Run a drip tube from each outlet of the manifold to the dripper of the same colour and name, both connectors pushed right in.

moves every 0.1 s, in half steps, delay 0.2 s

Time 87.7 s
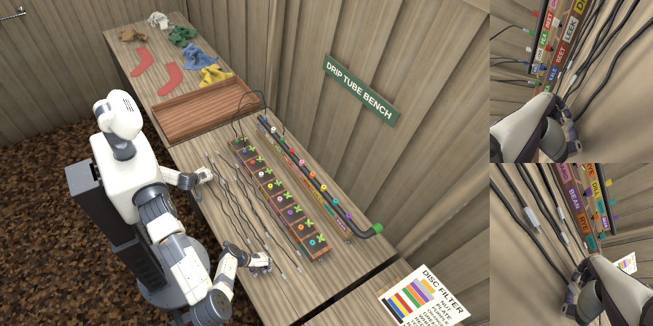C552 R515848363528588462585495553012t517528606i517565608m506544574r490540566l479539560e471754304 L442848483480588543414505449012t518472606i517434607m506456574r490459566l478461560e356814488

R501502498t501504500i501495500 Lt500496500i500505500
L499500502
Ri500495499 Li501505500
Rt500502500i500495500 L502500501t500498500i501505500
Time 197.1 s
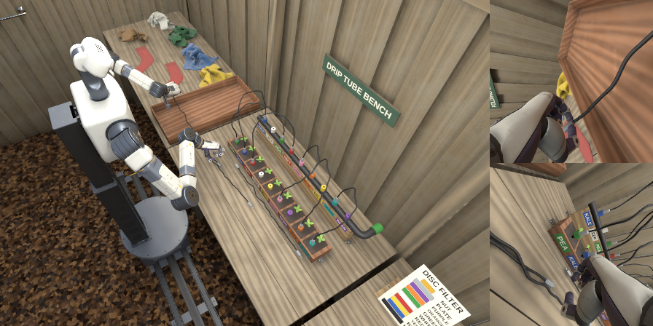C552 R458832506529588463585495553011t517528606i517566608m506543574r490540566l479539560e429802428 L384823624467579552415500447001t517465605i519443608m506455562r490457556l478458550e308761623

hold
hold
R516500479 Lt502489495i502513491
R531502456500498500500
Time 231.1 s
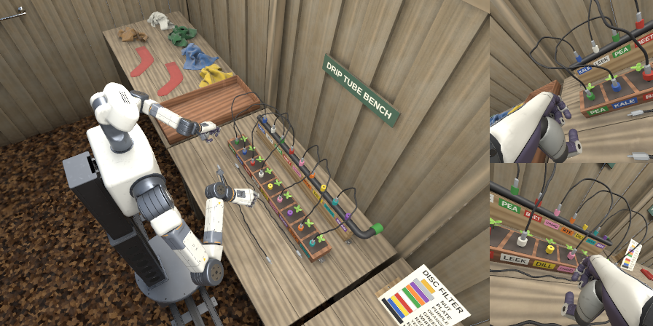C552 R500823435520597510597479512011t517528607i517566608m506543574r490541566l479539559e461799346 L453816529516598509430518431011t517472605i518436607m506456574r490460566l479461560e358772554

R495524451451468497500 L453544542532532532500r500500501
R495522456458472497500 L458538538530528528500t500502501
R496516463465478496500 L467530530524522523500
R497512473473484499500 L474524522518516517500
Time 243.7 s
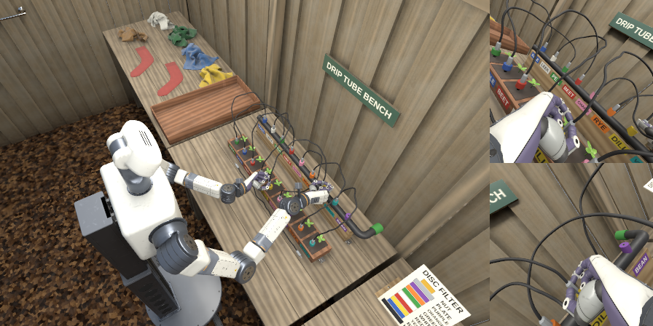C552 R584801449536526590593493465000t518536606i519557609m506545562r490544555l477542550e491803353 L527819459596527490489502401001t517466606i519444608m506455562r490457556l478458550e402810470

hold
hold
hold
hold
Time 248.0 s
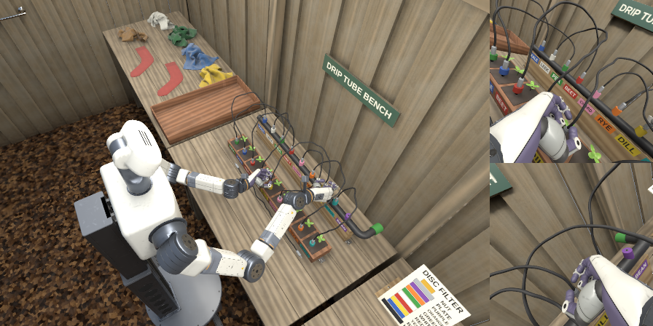C552 R588799449534537586593498464006t517532606i518562608m506544574r490540566l479539559e499797352 L529819462592537489489500401006t518468606i518438608m506457573r490460564l478461558e404810469

hold
Ll501500500
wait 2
R500502500t500504500i500495500 Lt499495500i500506499
hold
Ri500495500 Lt500496500
Rt500502500i501495500 Li500505500
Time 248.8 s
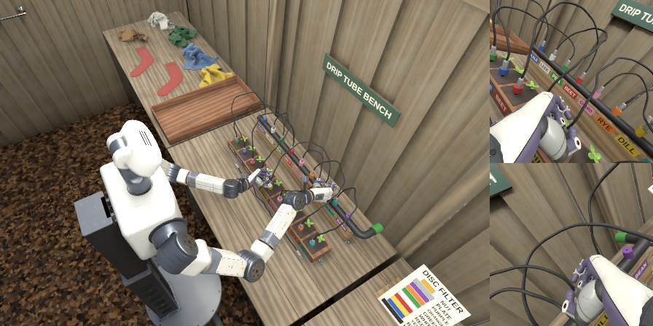C552 R588799449534537586593498465004t517533606i518561608m506544574r490540566l479539559e499797352 L529819462592537489489500401004t518467606i518439608m506457574r490460566l479461560e404810469

Ri501495500 Li500505500
Rt500497500i501495500 Lt500503500i501505500
Ri500495499 Li501505499
Ri501495499 L499502502499500502500i501505499
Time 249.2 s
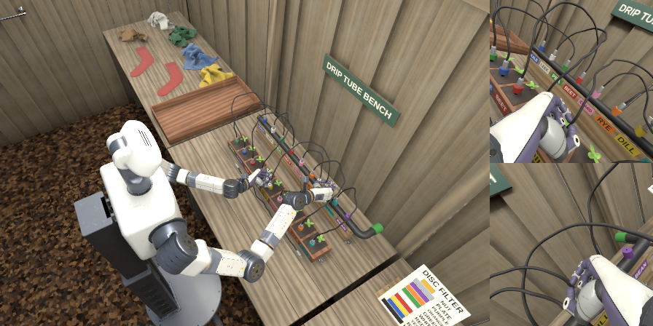C552 R588799449534537586593498465000t518536607i519555608m506544574r490540566l479539559e499797352 L529819462592537489489500401000t518464607i519445608m506457574r490460566l479461560e404810468

Ri501495498 L500502500i501505498
Rt500506498i501495497 Lt501488494i502509493m500500499r500500499l500500499
Rt502518491i503486489m500500497r500501498l500500498 Lt502477486i504518485m500500497r500500497l500500497
Rt503527482i505478480r500500497l501500497 Lt504470479i506523478l501500497
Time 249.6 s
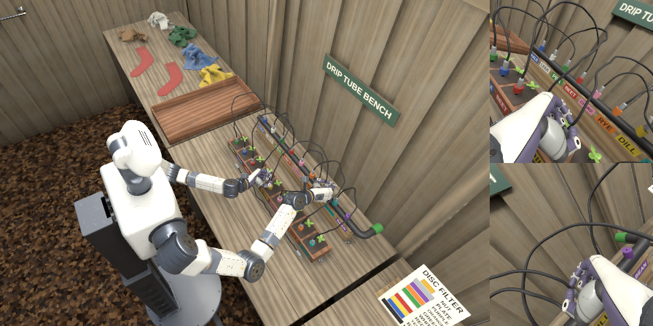C552 R588800449534537586593498465000t518533606i520551608m506544574r490540566l479539559e499797352 L529819463592538489489499401000t518467607i520449608m506457574r490460566l479461560e404810469

R500502500t504528479i506476477m500500497 Lm500500497r500500497
Rm500500497r500500497l501501497 L500502500m500500497r500500497l501499497
R500504500t504527480m500500497r500500497 Lm500500497
R500506500m500500497l500500498 L502506501m500500497r500500497l500500498
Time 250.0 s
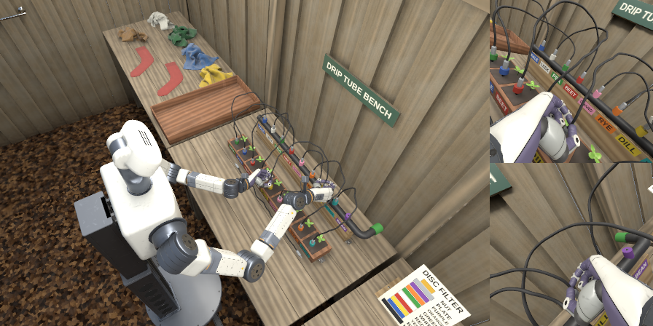C552 R588800449534537586593498465000t518536606i519551608m506544571r490540563l479539557e499797352 L529819462592538489489499401000t518464606i519449607m506457571r490460563l479461557e404810469

R500510500t504527480i506475477m500500497r500500497l500500498 L502508501i506525478m500500497r500499497l500500498
R503514499m500500497l500500498 L501512503m500500497l500500498
R503516499m500500497r500501497l500501498 L501514503m500500497r500499498l500499498
R503516499m500500497l500501498 Lm500500497r500499498
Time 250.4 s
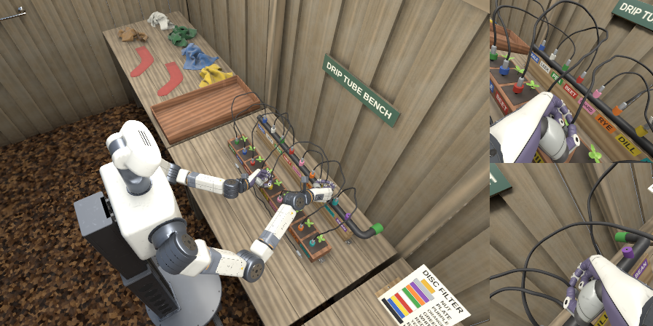C552 R588800449534537587593498465000t518537606i519551608m506544568r491540560l479540554e498798352 L529819462592537489489499401000t518464605i519449607m506456567r490460559l479460554e404810468

Rr499501498 Lm500499498l500499499
Rm500501498r499501499l500501499 Lm500499498r500499499l500499499
Lm500499499
R506520501r500501499 L503516502r499499499
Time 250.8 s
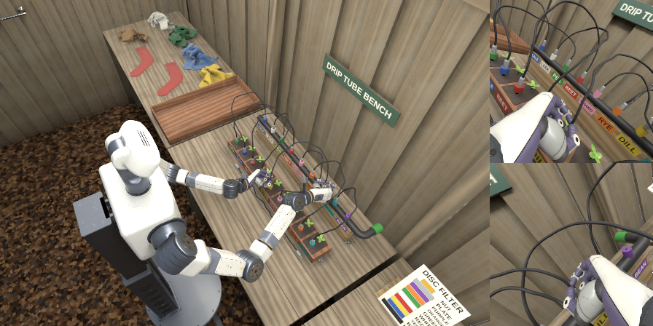C552 R587800449534537587594497465000t518537606i519551608m507544563r490541557l478541551e498798352 L529819462592537489489499401000t518464605i519449607m507456563r490459557l478459551e404810468

R509528500r500502499 L504524500r499499499
R512538500 L506532501
R513552501 L508542502e502504497
R515562502 L510552503e502504497
R516572500 L511558504t503473481e501504494
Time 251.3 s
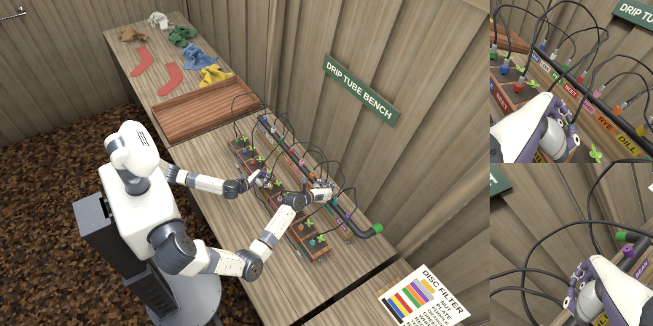C552 R588800449534536587594497465000t518537605i519551607m507545563r490543556l478542551e498798353 L529820462592536489488500401000t519464605i519449607m507455563r490458556l478459551e404810468

R518570501 L513552505i506523480
Ri506475479 Lt502474483i505523481
Rt503527483i506475480
hold
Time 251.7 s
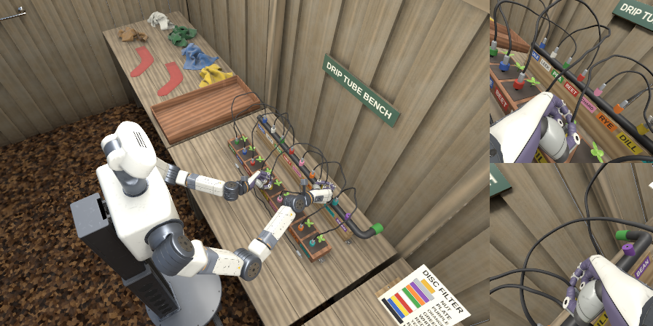C552 R588802450534534588594496465000t519537604i520551606m507545563r490543556l478542551e498798354 L529822462593535489488500401000t519462604i520450605m507455563r490458556l478459551e405810467

hold
hold
hold
hold
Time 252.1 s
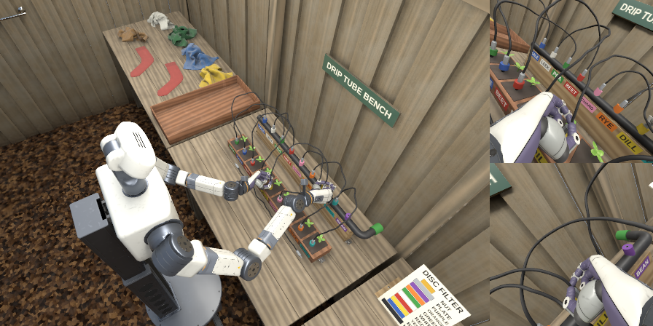C552 R588802450534535588594496465000t519537604i520551606m507545563r490543556l478542551e498798354 L529822462593535489488500401000t519462604i520450605m507455563r490458556l478459551e406810467

R511542501t503526483 L506528506t502475483
R504518500t501519492i503484490m500500502r500499502l500500501 L502508504t501481489i503516488m500500502r500500501l500500501
R502506501t499497506i499507504m500497504r500496504l501499504 L502498504t499495498i500500498m500501507r500502506l501503503
R497500498t498478509i496528508m500499509r500498508l500499505e500500488 L498496503t498507503i498486502m500500508r500502505l501502505
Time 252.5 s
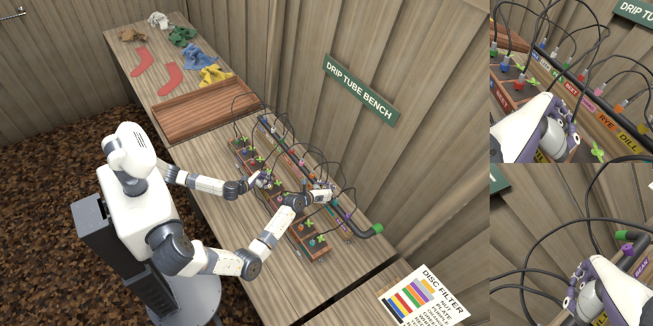C552 R588802449534536587594497465000t518537604i519551606m507545563r490543556l478542551e498798354 L529822462592537489488500401000t519462604i520450606m507455563r490458556l478459551e405811468

R488496484t497475508i496533507m500500506r500499505l500499504 L491496504t498510504i498484502m500501509r500501507
R477490471t495475503i496526503m500500506r500500503 L484496505t498511504i498484502r500500505l500500503
R457482462497500501500t496482499i499509500m500500504r500500502l500500502 L476494498t499506500i499494501r500500504
R440476464495500502500t498488498r500500502 L469492494t500501498i499500500l500500502e476500510
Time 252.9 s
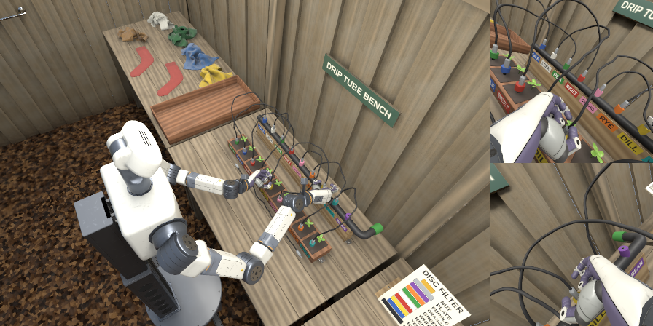C552 R586801447534538586593498464030t516517614i516579615m507544571r490541563l478540556e498799350 L528821463592538489489499401008t518470607i518437608m507456573r490460563l479461556e404811468

R430470477492500502500r500500502 L464492494i500502500e473498512
R425472490489500503500t500498499i500499500r500500502 L464494495501500503500l501500502
R423472493488500505500t500501500l500499501e489506482 L463492497501500510500t500499500
R423478486487500507500t500503501 L464490498501500514500
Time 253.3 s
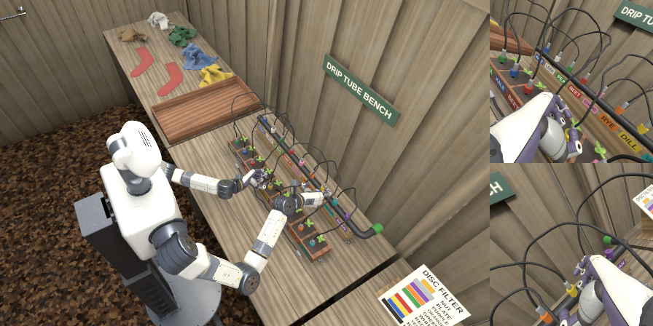C552 R574796441534542584593497464046t514503612i515584614m507543574r490540565l478541558e494802342 L521819461592538489489499401012t517473606i517434608m507457574r490460566l478461558e399811470

R423484473485500506500t501504501l501499501 L468488496502500517500
R425490467485498506500t501504501 L471490495503500520500
R428496461485498506500t500504500e484508471 L472490496503500520500
R430500461485500506500t500504500e485508469 L471490498503500520500
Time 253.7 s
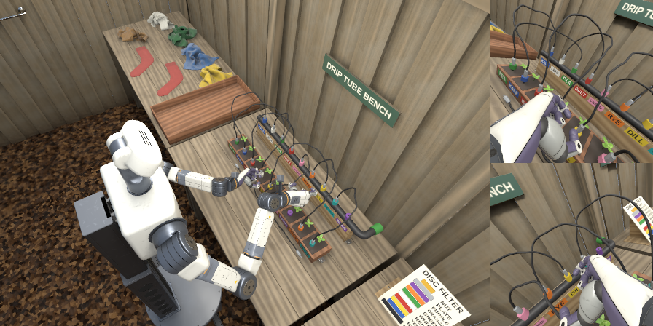C552 R558792436532551580593498464042t515506613i515583614m507543574r490540566l478539559e491804338 L514817461587548490489499401011t517472606i517434608m507457574r490460566l479461559e394810472

R429506460483500506500e484508472 L471490498504500518500
R428510461483500506500e482508478 L474488497502500517500
R430516461480500507500e481508480 L476490498502500517500
R434520463479500509500e484506484 L476490498502500517500
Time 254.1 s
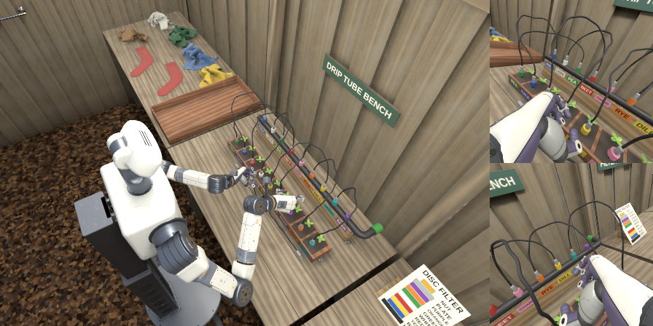C552 R543792428529561574593498465037t515511613i515583614m507543574r490540566l479539559e488806332 L508815460580559491489500401011t517472606i518434608m507457574r490460566l479461559e394810473

R441522467479500509500 L479492497501500514500
R451520472483500506500 L483494497500500512500
R472512484489500503500 L491498500501500507500
hold
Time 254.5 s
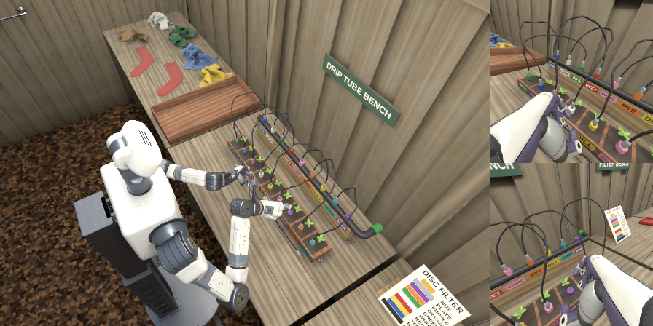C552 R529796420526572564593498465037t515511613i515583614m507543574r490540566l479539559e484808329 L503813460573568491489499401011t517472606i518434608m507457574r490460566l479461559e395809474

L500500500
hold
hold
hold
